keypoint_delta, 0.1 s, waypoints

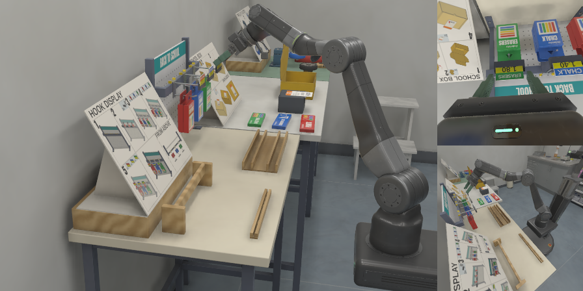R 8 410 1975, -75 64 16, -21 0 -98, 72. Base. Camera 1508, 0 35 94, 100 -1 0

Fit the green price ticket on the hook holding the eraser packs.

R548492490499499501498499501 B500500500
